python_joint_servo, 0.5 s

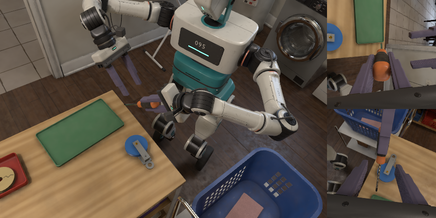R joints 107 43 -82 89 -53 82 -39, 478 -87 316, 0 60 -80, 100 0 0, 60. L joints 89 37 -70 95 -63 67 -124, 477 -16 273, 0 -76 -65, 0 -65 76, 29. Torso joints 338. Base. Camera 945 313 999, -53 -29 -79, -58 81 9
right.servo_j([1.870, 0.756, -1.424, 1.546, -0.934, 1.423, -0.680])
right.gripper.move(0.060)
left.servo_j([1.546, 0.638, -1.224, 1.652, -1.102, 1.163, -2.156])
left.gripper.move(0.029)
torso.move(0.338)
base.move(0.000, 0.000, 0.000)

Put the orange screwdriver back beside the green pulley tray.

right.servo_j([1.788, 0.734, -1.448, 1.634, -1.001, 1.289, -0.656])
right.gripper.move(0.050)
left.servo_j([1.545, 0.639, -1.223, 1.652, -1.102, 1.162, -2.156])
left.gripper.move(0.000)
